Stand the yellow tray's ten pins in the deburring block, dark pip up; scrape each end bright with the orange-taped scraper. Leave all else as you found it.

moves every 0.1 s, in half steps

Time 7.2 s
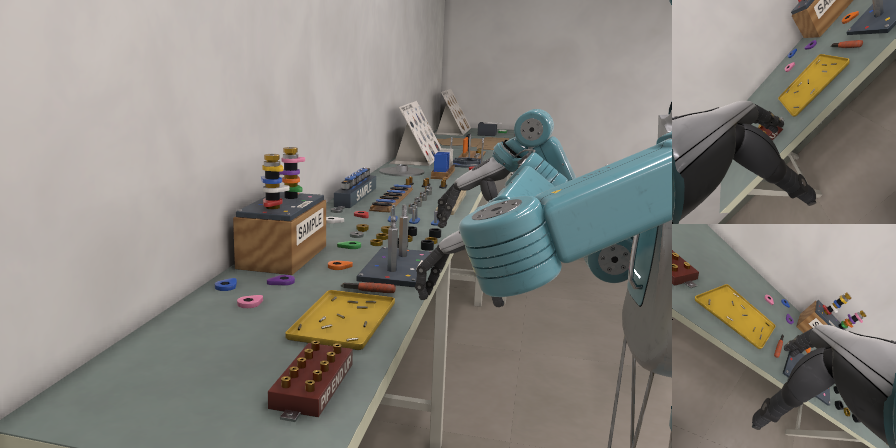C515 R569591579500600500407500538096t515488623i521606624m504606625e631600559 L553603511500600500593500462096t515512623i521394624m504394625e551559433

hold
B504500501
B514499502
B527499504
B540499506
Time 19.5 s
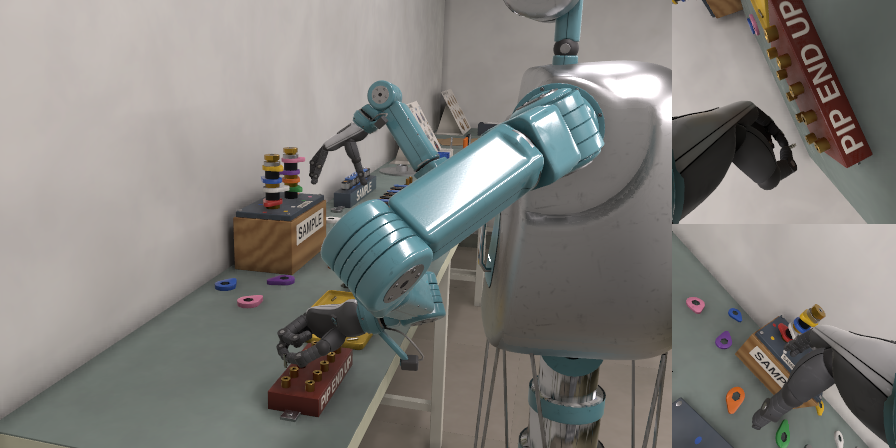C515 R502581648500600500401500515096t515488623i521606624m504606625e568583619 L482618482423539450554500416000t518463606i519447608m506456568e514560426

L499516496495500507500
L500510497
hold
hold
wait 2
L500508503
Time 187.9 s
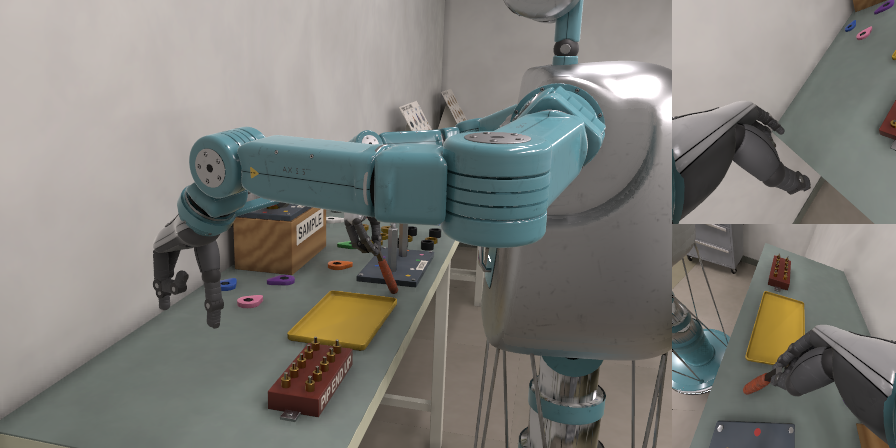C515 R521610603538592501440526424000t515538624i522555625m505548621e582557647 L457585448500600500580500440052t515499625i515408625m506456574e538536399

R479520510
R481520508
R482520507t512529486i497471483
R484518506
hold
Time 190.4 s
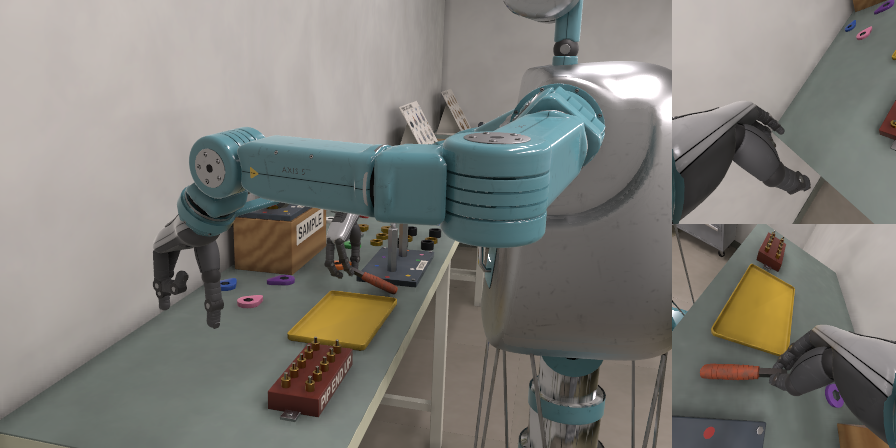C515 R509624609518598507439517423012t518538624i522555625m505573626e580563644 L457585449500600500580500440052t515499625i515408625m506456574e538536399

R491540508504496523500
R495534507504496520500e518508503
R498526504503498516500
R498518501502498512500
R500514500501500507500
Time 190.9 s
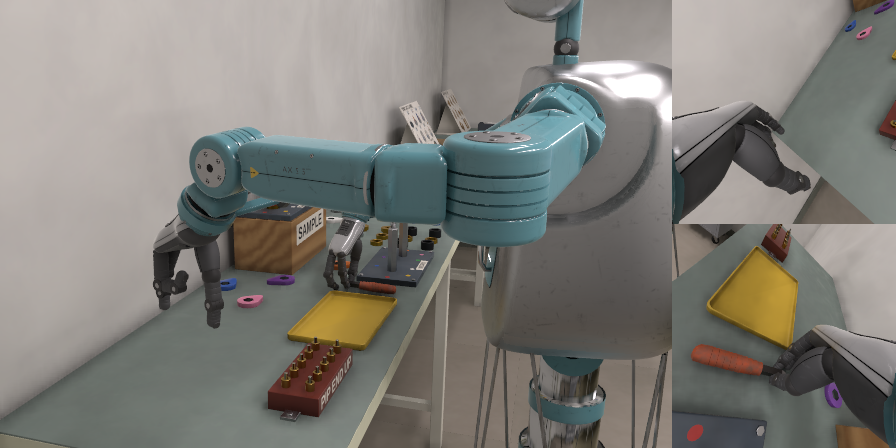C515 R507632610504599510439510421012t518537624i522555625m505573626e585565644 L457585449500600500580500440052t515499625i515408625m506456574e538536399

R500506500501500504500
R500502500
Rm499501500
hold
R500502500t508523490i498477488
Rt503508498i499492497m501500500
Rt500499500i500501500
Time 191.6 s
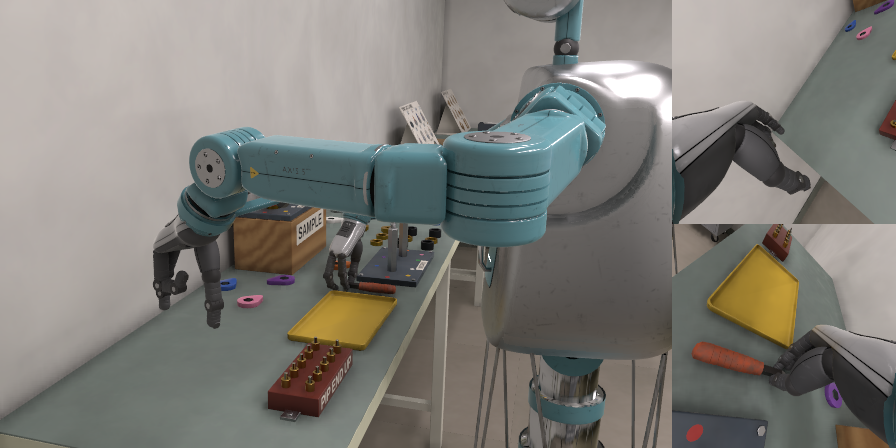C515 R507632610503599510439510421013t517537624i521556626m504573625e585566644 L457585449500600500580500440052t515499625i515408625m506456574e538536399

Rt500499500m501501500
Rt501499500i500502500m500503501
Rt501499500i500502500m500504501
Rt500494499i500508499m500508500
Rt499485499i500517499m500514500
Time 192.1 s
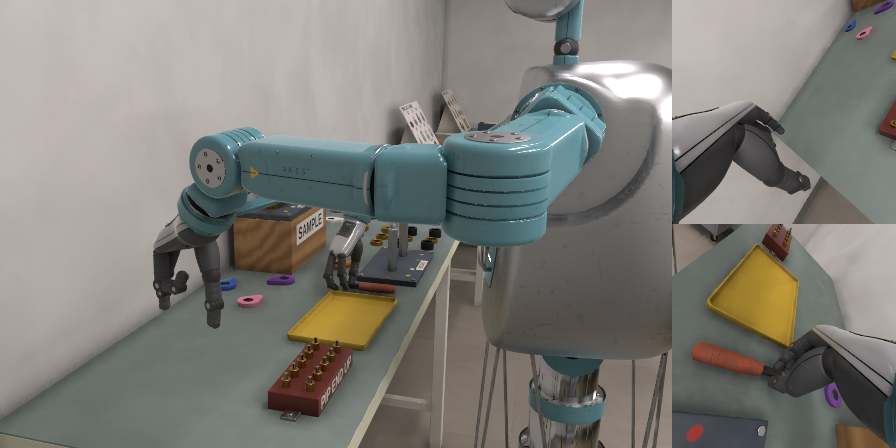C515 R507632610502599510439510421019t517533625i522559625m505575625e585566644 L457585449500600500580500440052t515499625i515408625m506456574e538536399

Rm499515500
Rt499492500i500508500m499513500
Rt499498500i499502500m499509500
Ri499500501
R500502500m500504501
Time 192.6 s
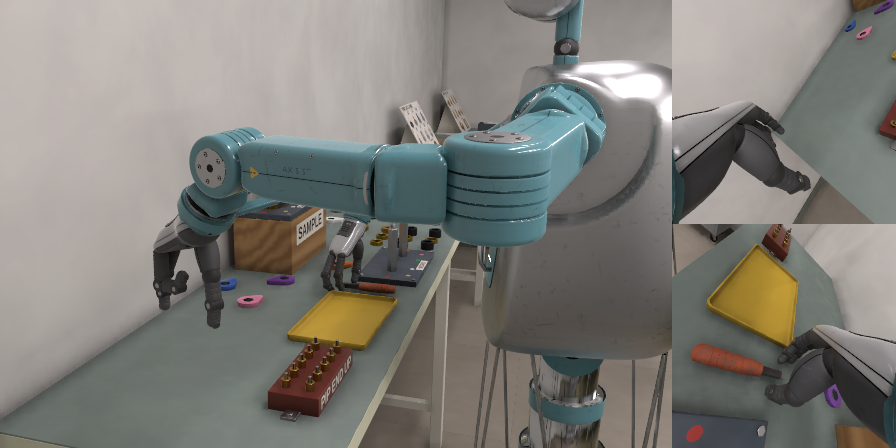C515 R507632610502599510439509421045t516521624i521573625m504589624e585566644 L457585449500600500580500440052t515499625i515408625m506456574e538536399

R500496500m500503501
R498488501m500501501
R498472501i500499500m500498501
R500454500m500494500
R499440496m500492500
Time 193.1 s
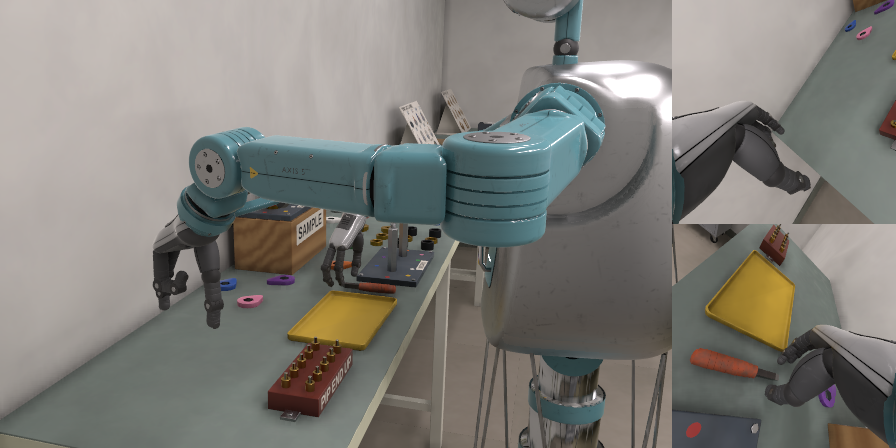C515 R507626610502599510439510422044t516521624i521572626m504589626e586564645 L457585449500600500580500440052t515499625i515408625m506456574e538536399

R497434490m500492500
R494432487m500494500
R493434485m500495500
R493446485m500495500
R493464485m500495500
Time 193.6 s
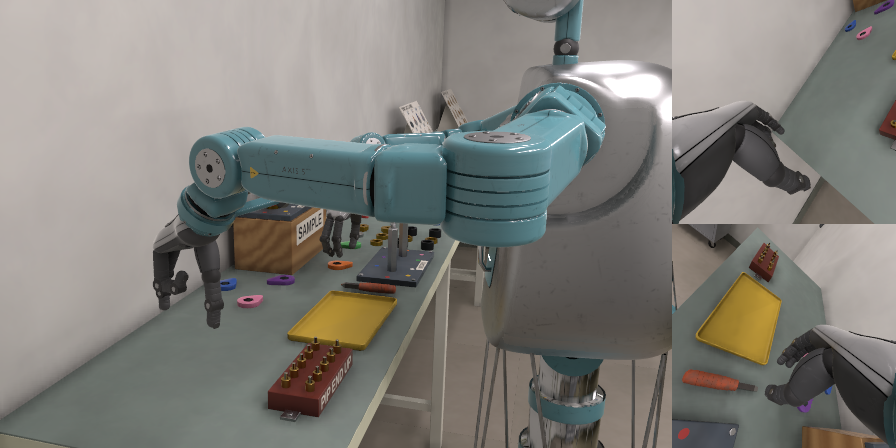C515 R506610607502599511439510422039t516521624i521572626m504579626e584558647 L457585449500600500580500440052t515499625i515408625m506456574e538536399

R497482490m500495500
Rm500495500
Rm500497500
hold
hold
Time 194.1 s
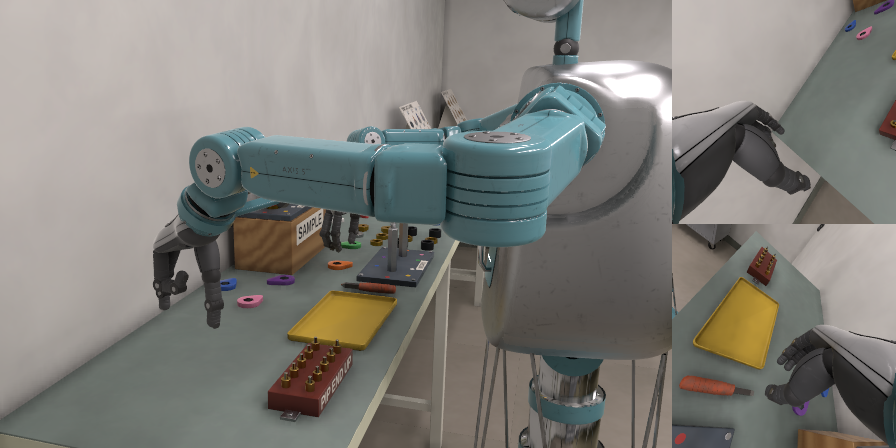C515 R505607605502599510439510421036t515521624i521572626m504573625e583558647 L457585449500600500580500440052t515499625i515408625m506456574e538536399

hold
hold
hold
hold
hold
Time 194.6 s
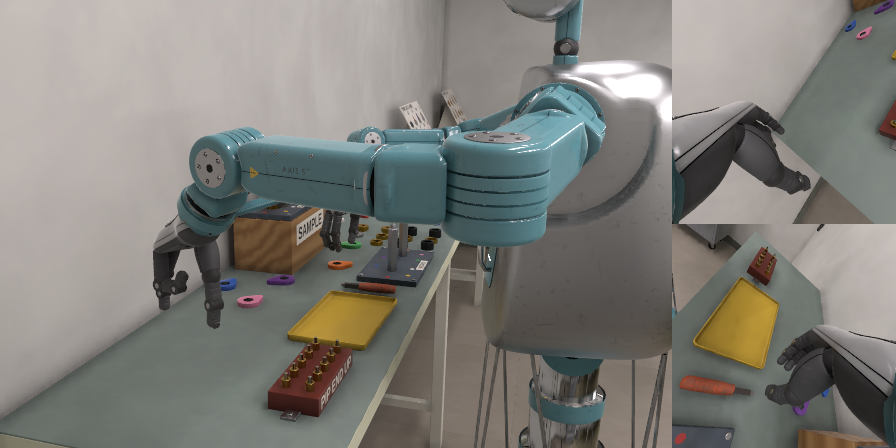C515 R505607605502599510439510421036t515521624i521572626m504573625e583558647 L457585449500600500580500440052t515499625i515408625m506456574e538536399

done
